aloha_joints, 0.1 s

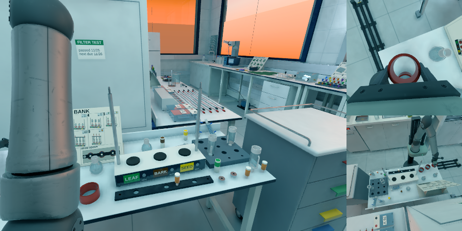R joints 12 23 41 134 -1 15 -48, 388 220 116, 10 32 -94, 96 -28 1, 76. Torso joints 466. Base. Camera -201 -156 569, 90 -25 -36, -26 -97 1
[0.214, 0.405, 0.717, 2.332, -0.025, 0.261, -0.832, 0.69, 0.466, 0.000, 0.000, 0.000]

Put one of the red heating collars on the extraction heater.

[0.506, 0.360, 0.871, 2.383, 0.035, 0.313, -0.979, 0.60, 0.466, 0.000, 0.000, 0.000]
